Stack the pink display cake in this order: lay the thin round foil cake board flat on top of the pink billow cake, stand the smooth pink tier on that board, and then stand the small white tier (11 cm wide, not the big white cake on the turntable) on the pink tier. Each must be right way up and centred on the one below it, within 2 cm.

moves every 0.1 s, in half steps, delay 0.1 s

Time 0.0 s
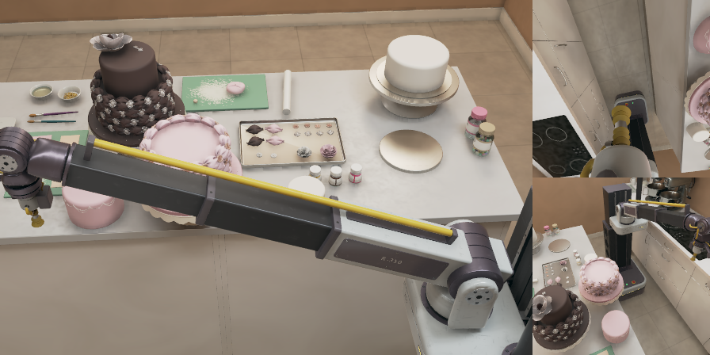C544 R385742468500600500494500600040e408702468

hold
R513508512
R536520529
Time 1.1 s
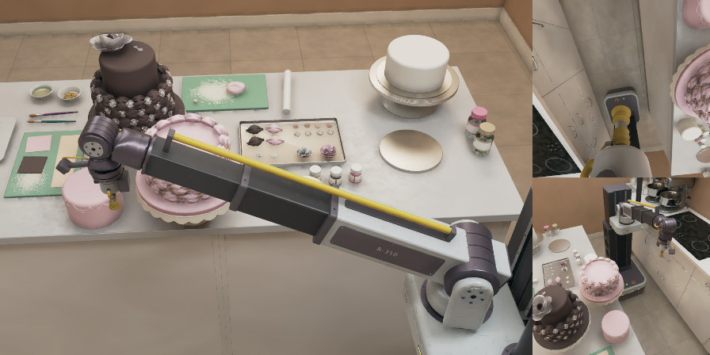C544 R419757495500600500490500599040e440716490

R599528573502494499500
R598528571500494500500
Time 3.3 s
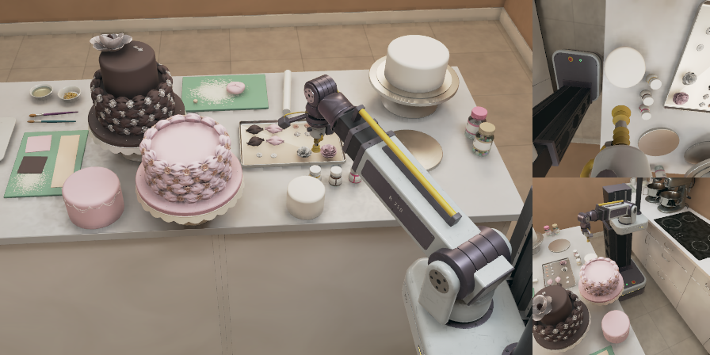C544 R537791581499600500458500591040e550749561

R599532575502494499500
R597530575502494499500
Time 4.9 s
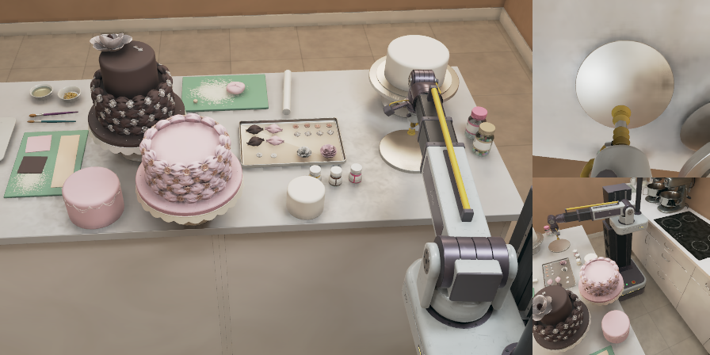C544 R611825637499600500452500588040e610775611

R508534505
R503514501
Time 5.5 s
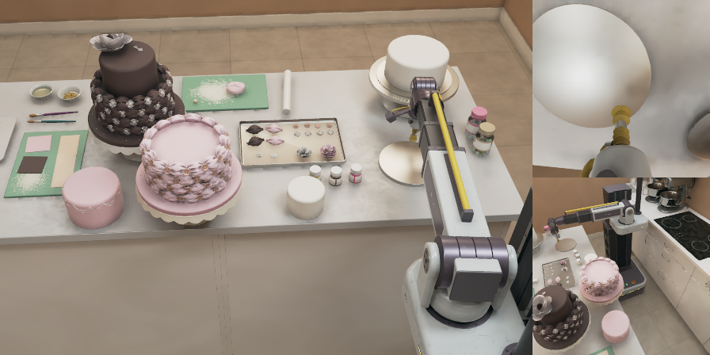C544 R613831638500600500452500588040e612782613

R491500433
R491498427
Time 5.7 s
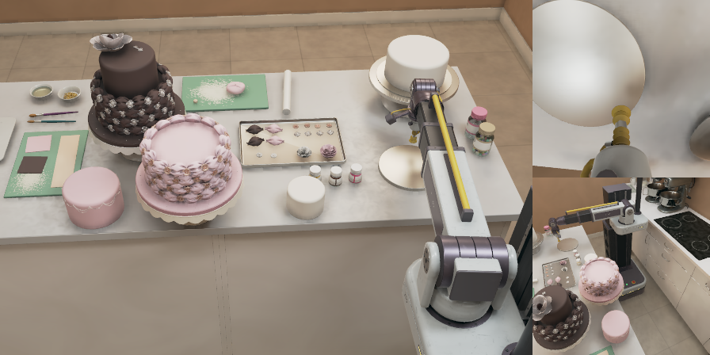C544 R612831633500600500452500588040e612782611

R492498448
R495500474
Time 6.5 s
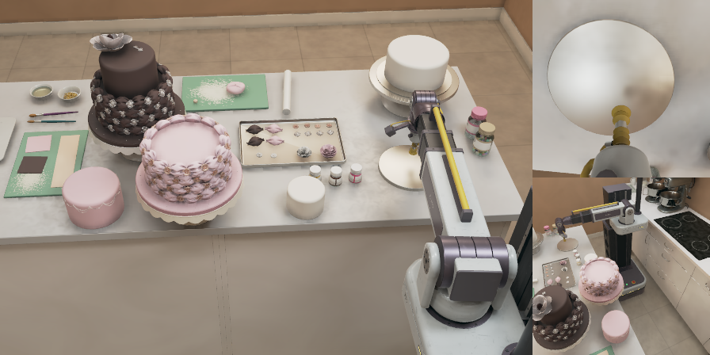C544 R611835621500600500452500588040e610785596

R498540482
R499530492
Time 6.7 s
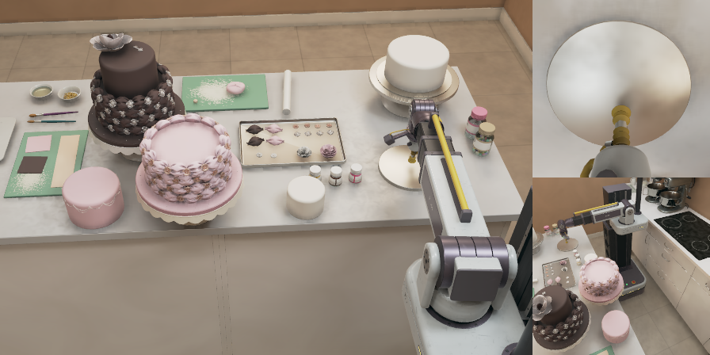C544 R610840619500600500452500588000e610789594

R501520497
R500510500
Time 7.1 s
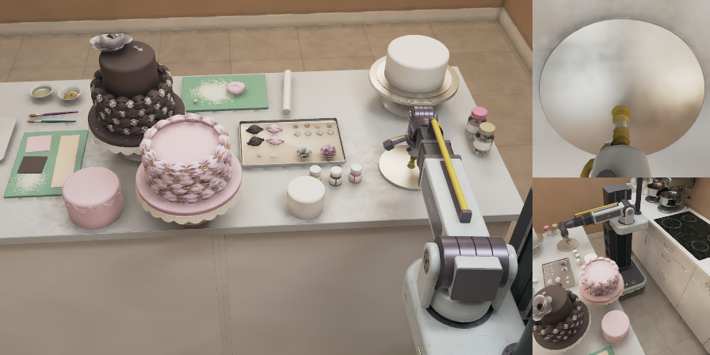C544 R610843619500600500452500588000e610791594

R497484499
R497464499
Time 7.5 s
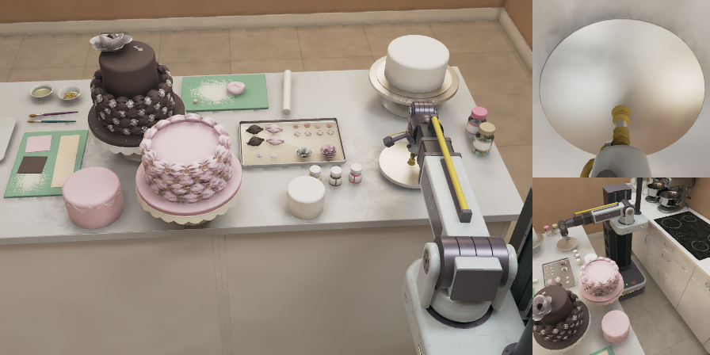C544 R610838619500600500452500588000e610788594

R460414489
R439412484
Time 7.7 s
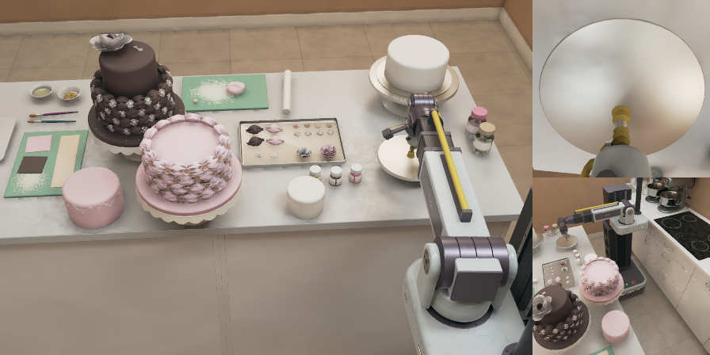C544 R606827617500600500452500588000e606778592

R420420480
R411430477
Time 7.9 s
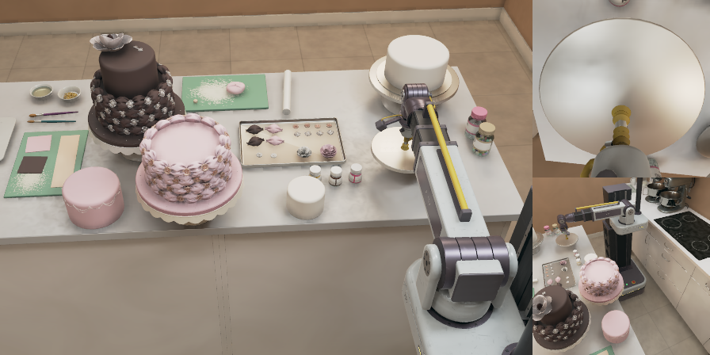C544 R600820616500600500452500588000e603774592

R402438476
R399444475
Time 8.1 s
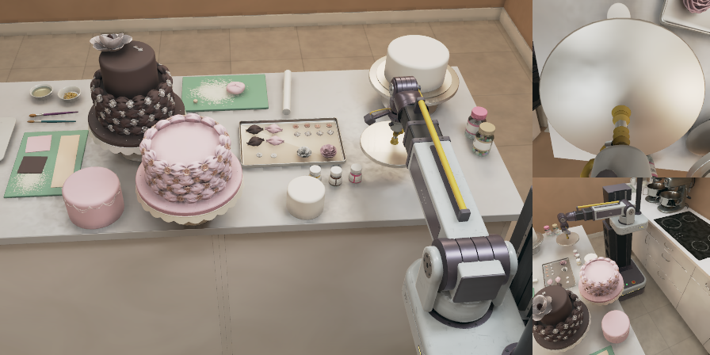C544 R590813614500600500452500588000e595768589

R399448473
R397450473
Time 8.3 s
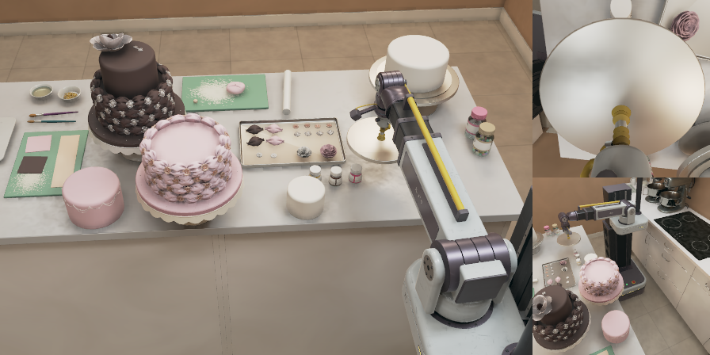C544 R580807611500600500452500588000e586763587

R395452474
R395454474
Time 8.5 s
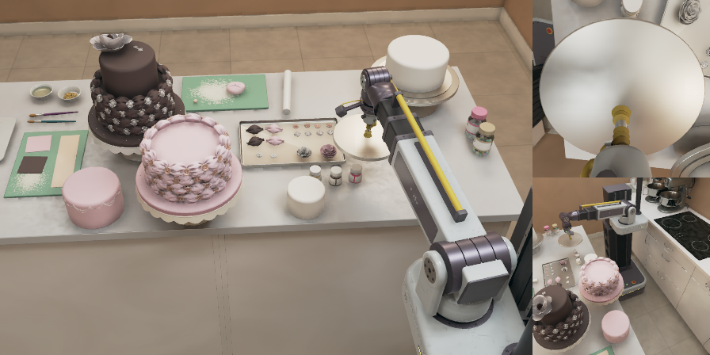C544 R566801608500600500452500588000e573756584

R394454472
R394452472
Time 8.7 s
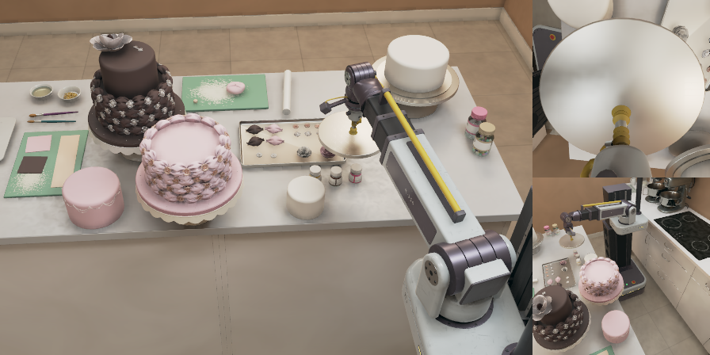C544 R555796605500600500452500588000e563752582

R397454473
R397454473
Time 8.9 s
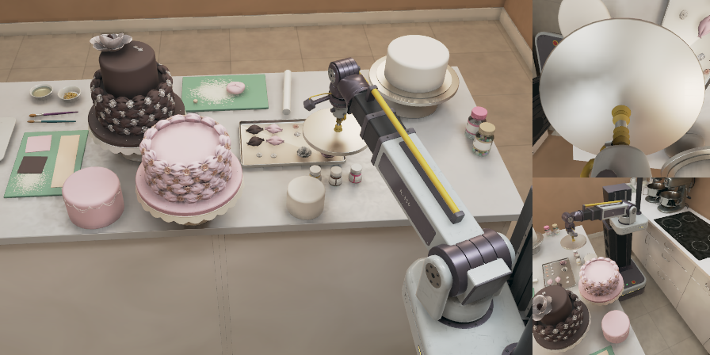C544 R544791602500600500452500588000e554748580

R397452473
R397450473
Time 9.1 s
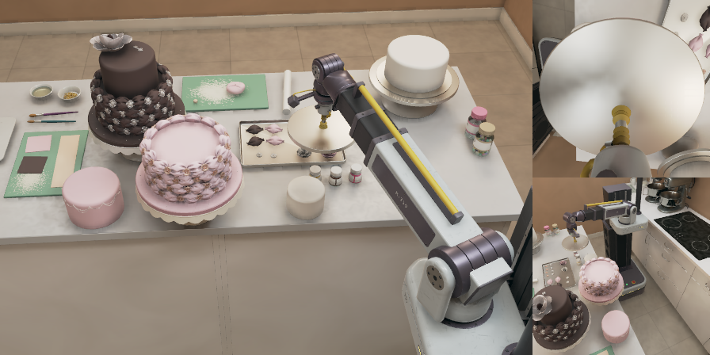C544 R535787600500600500452500588000e549746579

R397450473
R398450475
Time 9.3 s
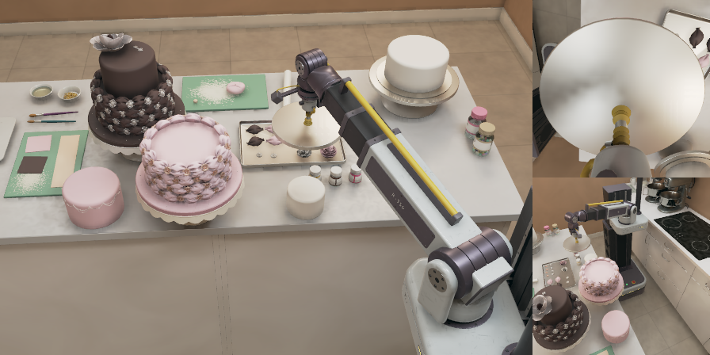C544 R525782597500600500452500588000e540741577

R395450474
R397452473
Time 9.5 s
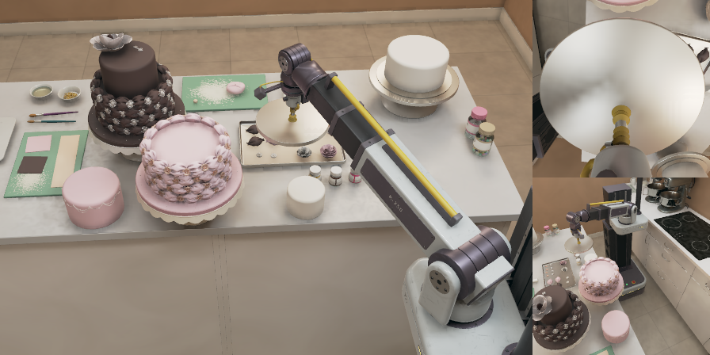C544 R514777595500600500452500588000e530737576

R394456472
R394460472
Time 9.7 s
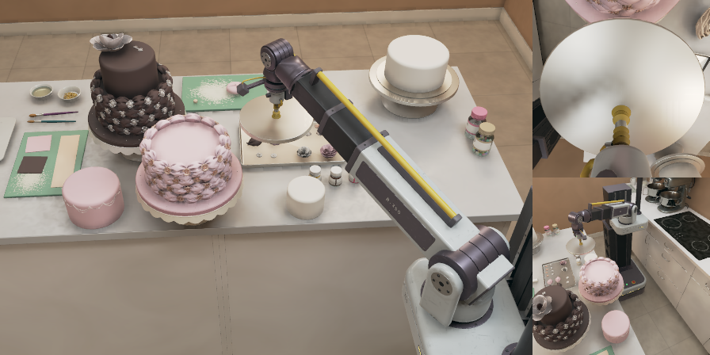C544 R500771591500600500452500588000e515730573

R392466471
R390470472
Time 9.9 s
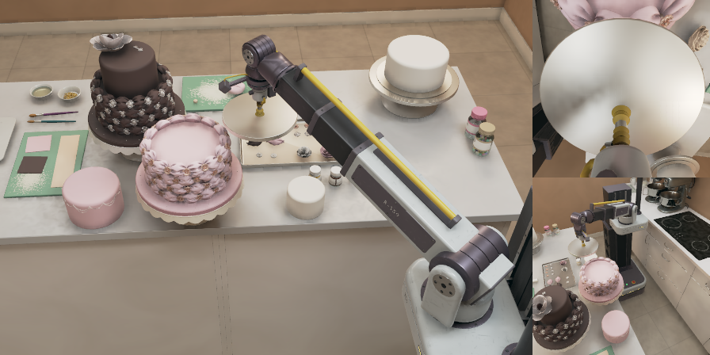C544 R489767588500600500452500588000e505727571

R387476471
R387482471
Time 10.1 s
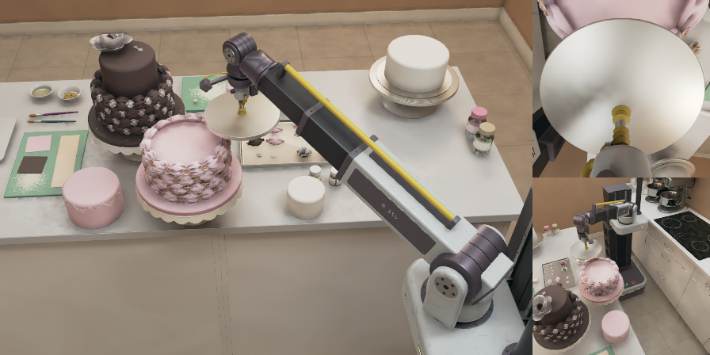C544 R480765586500600500452500588000e500725571

R385492471
R390502472
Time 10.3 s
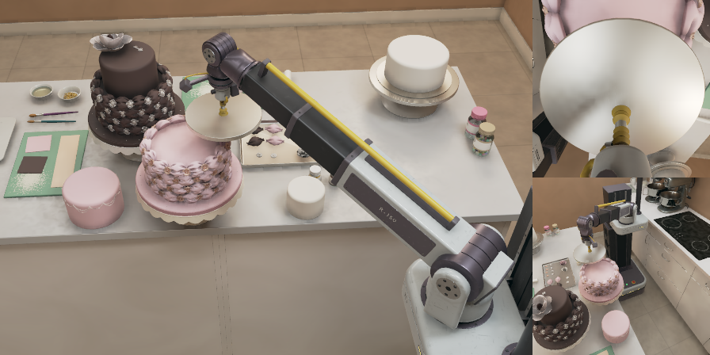C544 R465764582500600500452500588000e483723568

R402514476
R420526478
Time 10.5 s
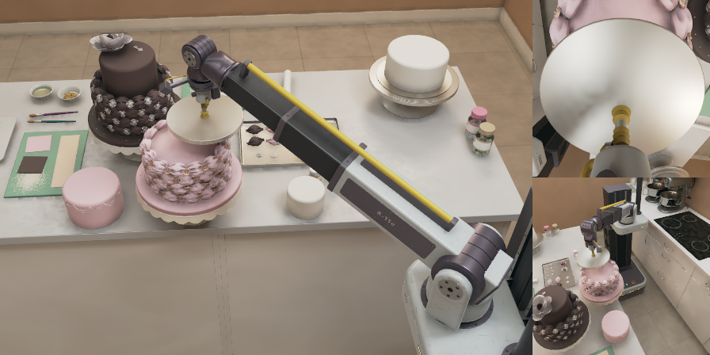C544 R454765580500600500452500588000e473724566

R443536484
R465538491
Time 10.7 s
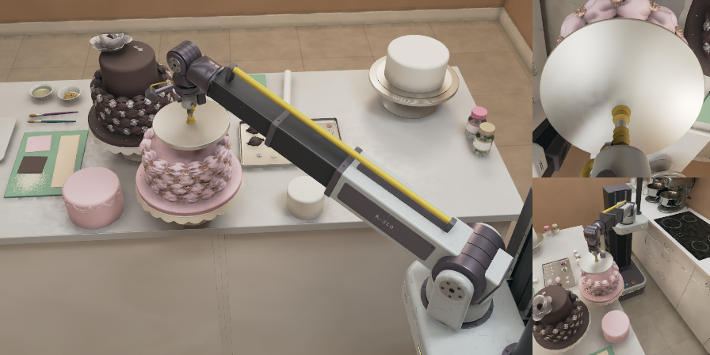C544 R447768578500600500452500588000e467727564

R482534496
R493524498
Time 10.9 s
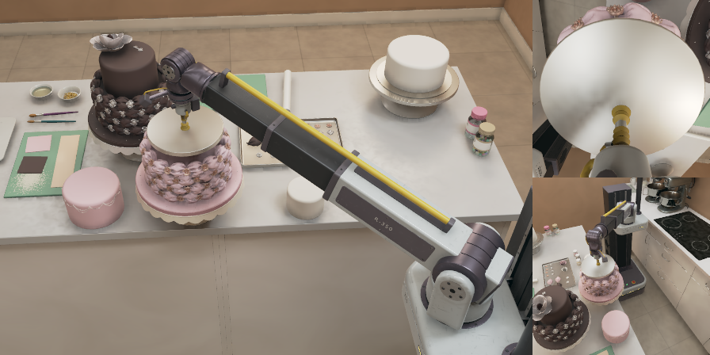C544 R445772578500600500452500588000e465730564

R500512500
hold
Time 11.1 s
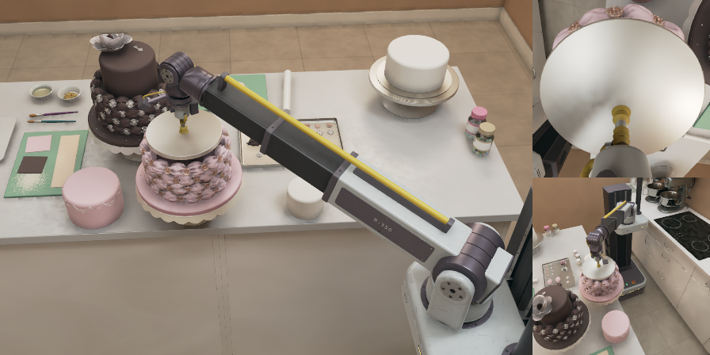C544 R445774577500600500452500588000e465732564

R500500500
R500500500
hold
R500502500
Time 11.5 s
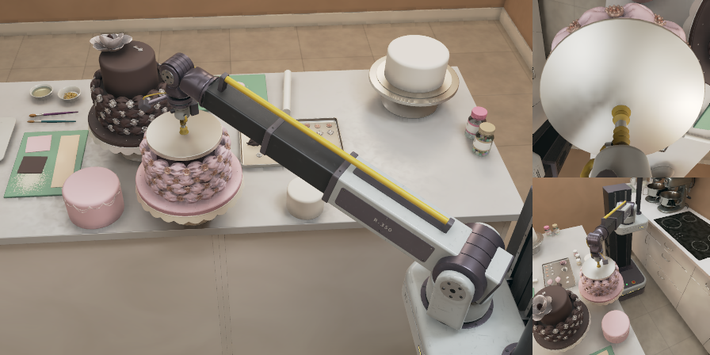C544 R445774577500600500452500588000e465732564

R500506500
R500510500
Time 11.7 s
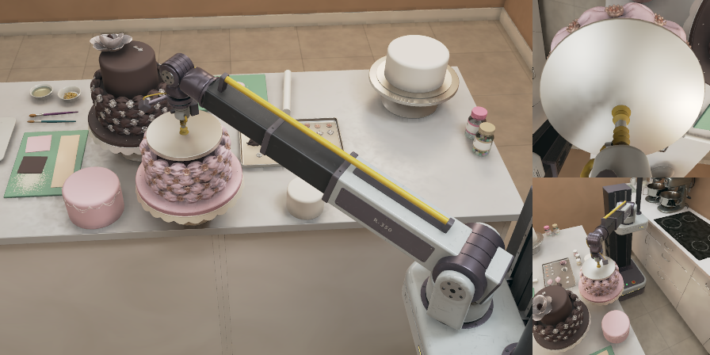C544 R445775577500600500452500588000e465732564

R500512500
R500510500
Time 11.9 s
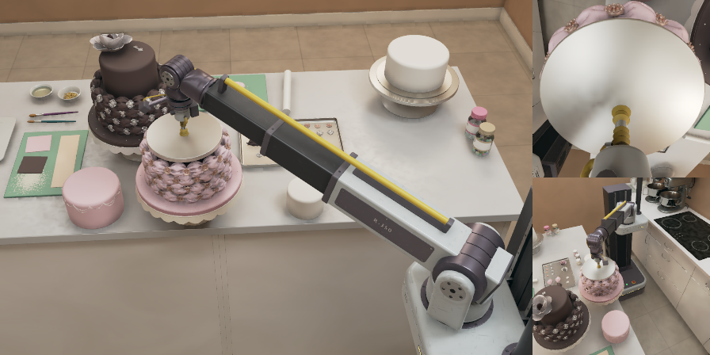C544 R445776577500600500452500588000e465734564

R500510500
R500512500
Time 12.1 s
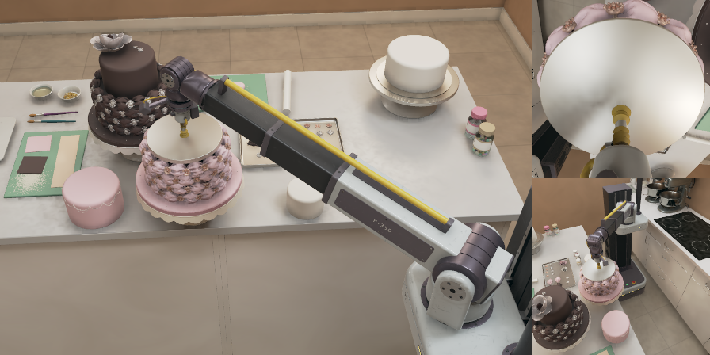C544 R445777577500600500452500588000e465734564

R500500500
hold
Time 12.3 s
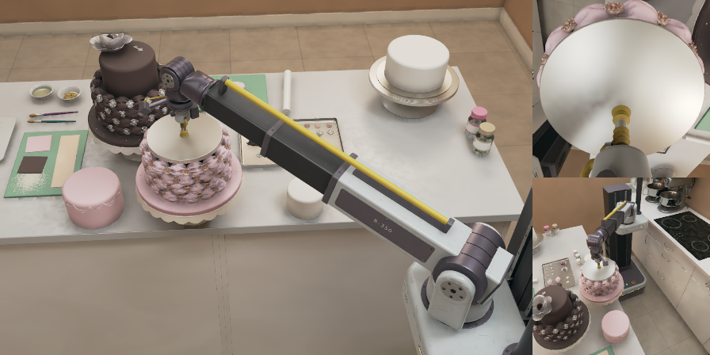C544 R445777577500600500452500588000e465734564

hold
R502498499
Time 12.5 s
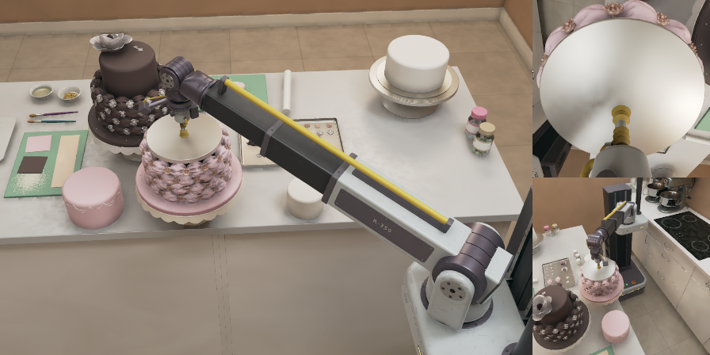C544 R445777577500600500452500588000e465734564

hold
hold
R500500500500500500530
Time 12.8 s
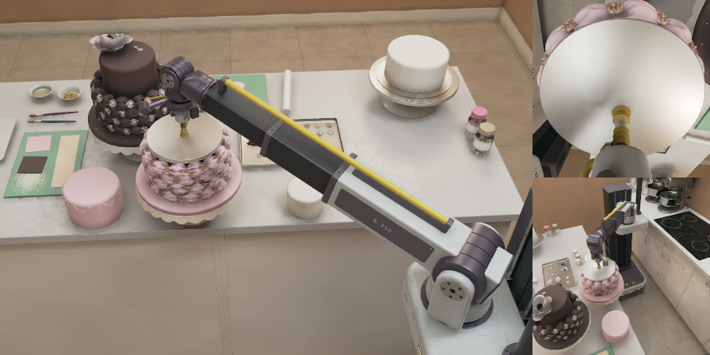C544 R445777577500600500452500588000e465734564

hold
hold
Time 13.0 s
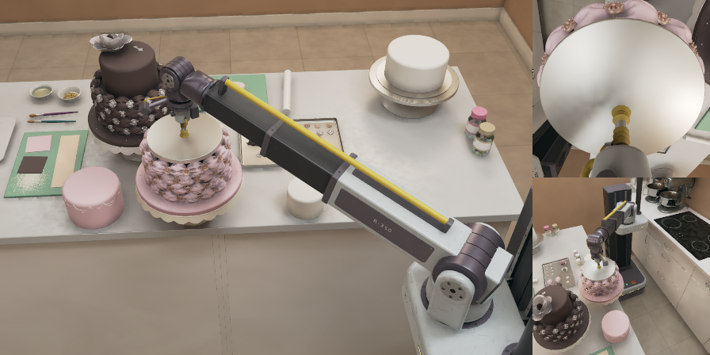C544 R445777577500600500452500588000e465734564

hold
hold
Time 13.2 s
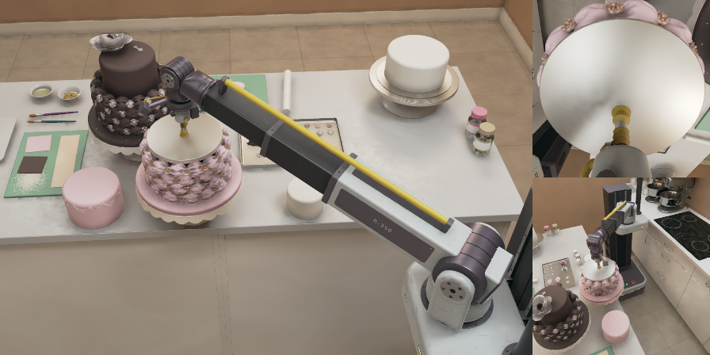C544 R445777577500600500452500588040e465734564

hold
R498490501
R491472499
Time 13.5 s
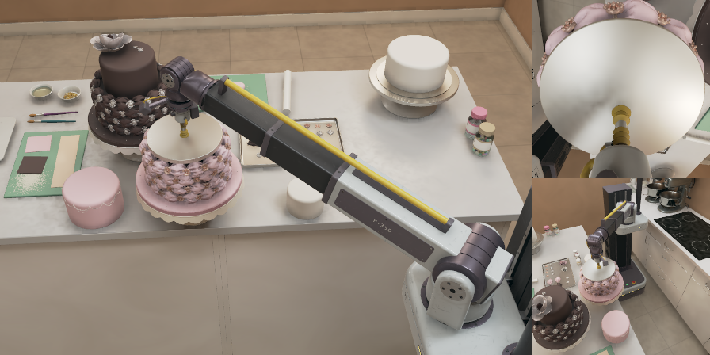C544 R445777577500600500452500588040e465734564

R471458498
R441452496502500499500
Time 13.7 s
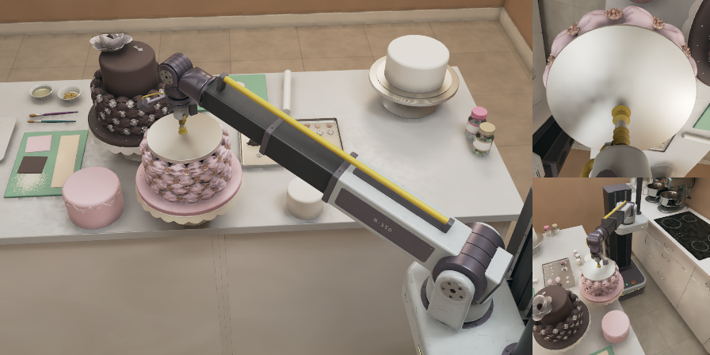C544 R442772577500600500452500588040e463730564

R415464495504500499500
R399484492504500499500
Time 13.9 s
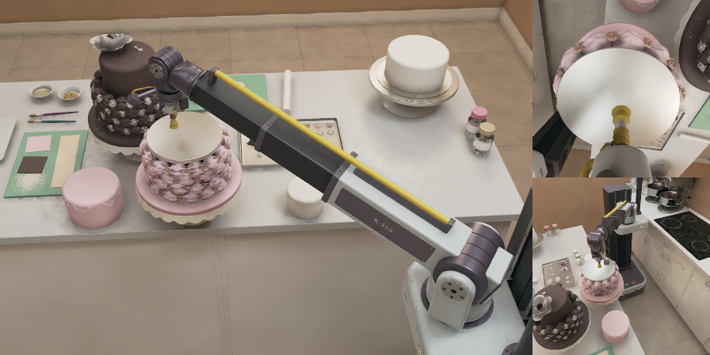C544 R436768577500600501452499588040e459727564

R399506492504500499500
R399522492506500498500
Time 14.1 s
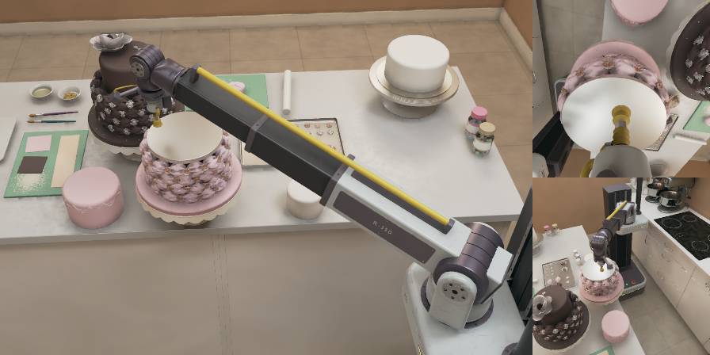C544 R426767576501600502452498588040e449725563

R404536492506500498500
R406544492506500498500
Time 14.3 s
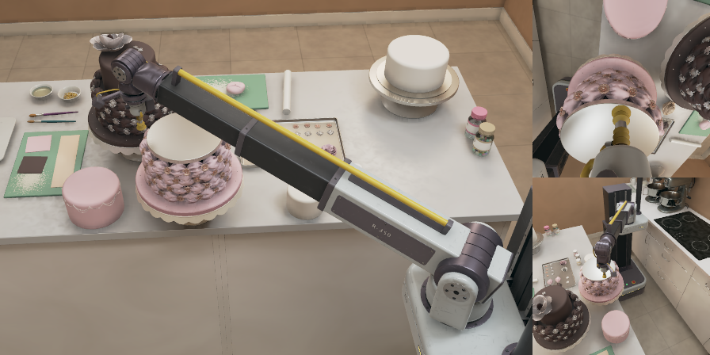C544 R415770576502600504452497588040e438727562

R407550495506500500500
R411552494506500500500
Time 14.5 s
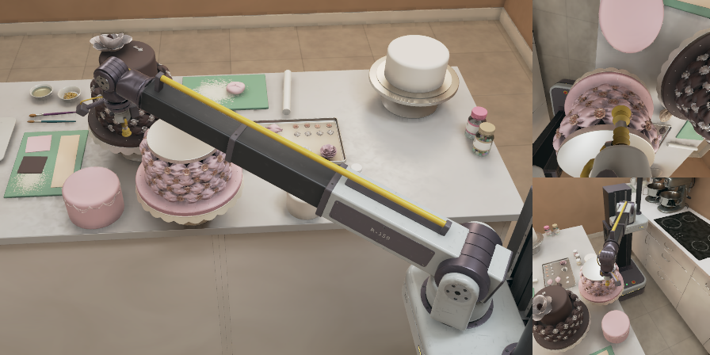C544 R403776575503600507452495588040e424733560

R414556493506500498500
R416560492504500499500
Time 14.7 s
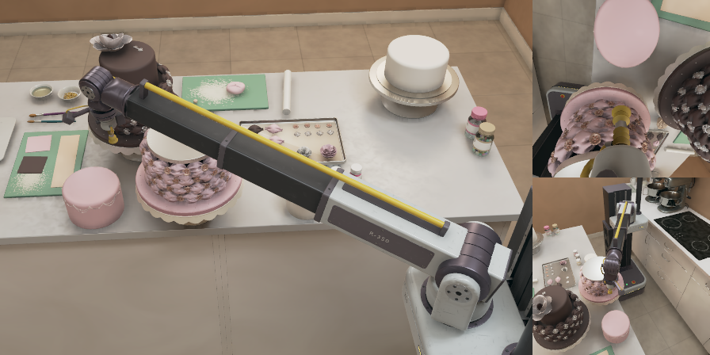C544 R396781574503600509452494588040e419736560

R419566493504500499500
R426572495
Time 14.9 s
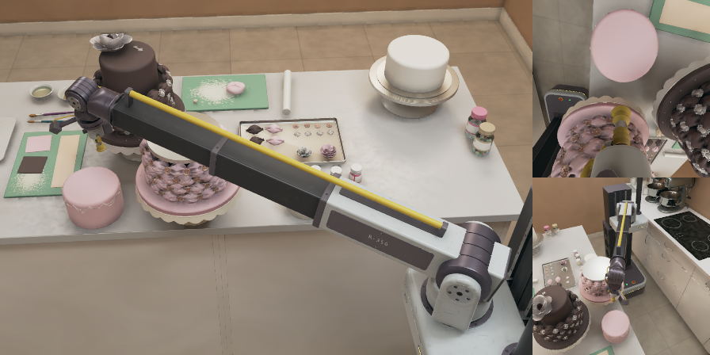C544 R385789574504599510452493588040e406744558

R437572495
R452568496
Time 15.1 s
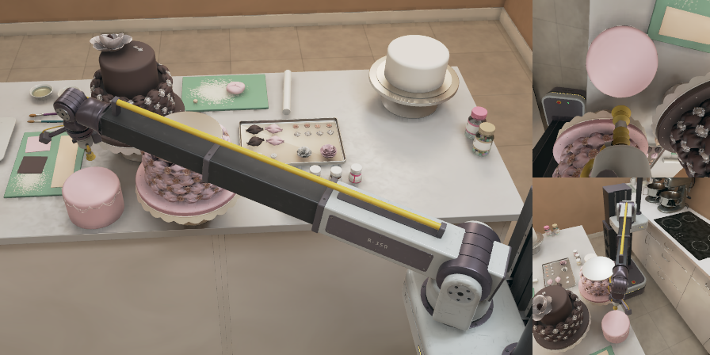C544 R378797573504599511452493588040e399751558

R470558498
R485548499
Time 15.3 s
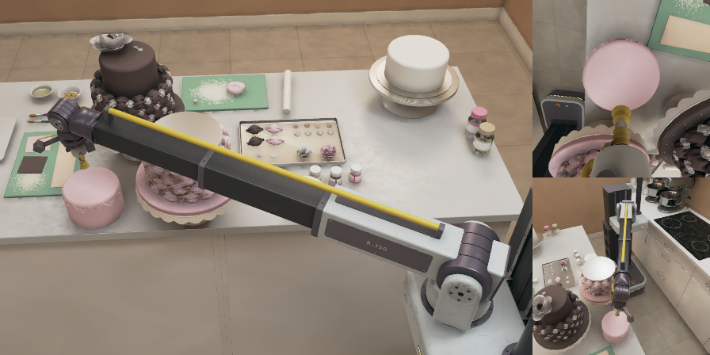C544 R375802573504599511452492588040e397754558

R494530500
R500512500
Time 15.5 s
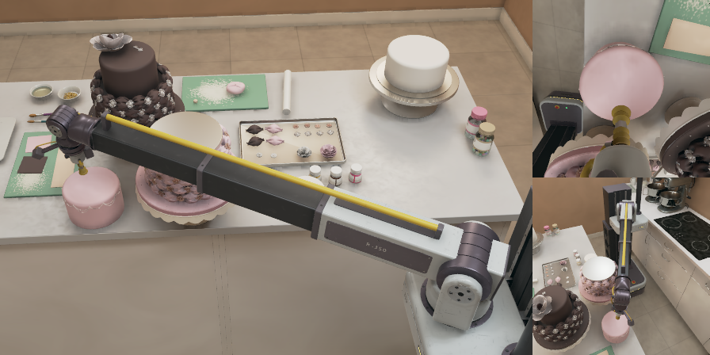C544 R374807573504599511452493588040e395759558

hold
R500500500
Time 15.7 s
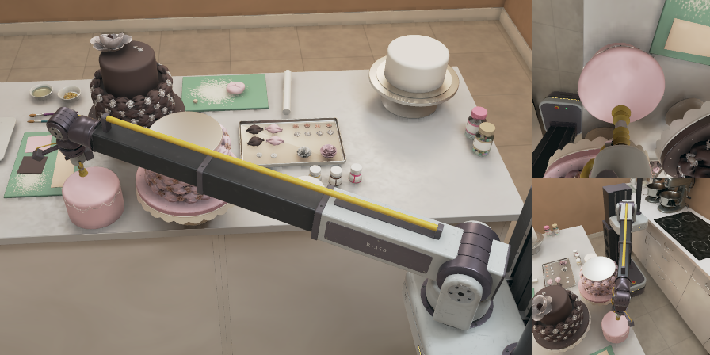C544 R374807573504599511452492588040e395761558

hold
R500504500500500500460
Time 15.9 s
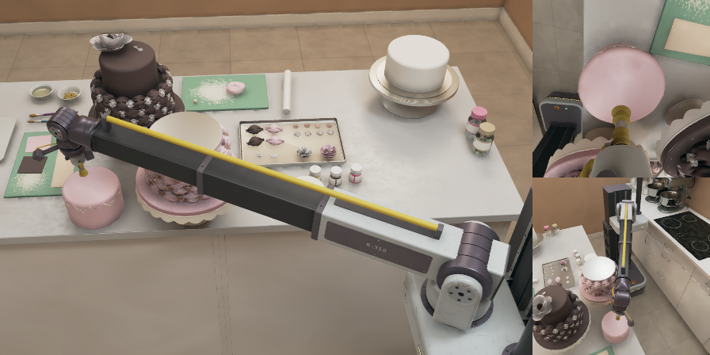C544 R374807573504599511452492588040e395761558

R504528499
R504552499
